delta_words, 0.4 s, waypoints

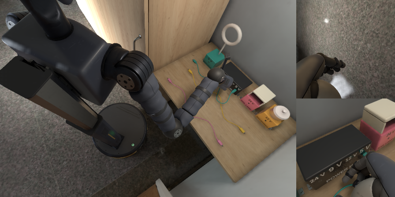R 418 738 451, 5 82 57, 92 18 -34, 14, tips 15 26 125, 15 67 126, 7 44 74, -10 40 66, -22 39 59. L -475 1008 536, -37 77 -51, 43 -35 -83, 96, tips 15 12 123, 21 -106 124, 4 -106 125, -13 -107 122, -28 -104 102. Base. Camera 1648, 0 92 40, 100 0 0

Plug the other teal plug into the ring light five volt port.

R left 45 down 3 away 73 tipaway 1 ccw 24 tipright 1t500500500i500500500m500500500r500500500l500500500 L right 0 B500500500
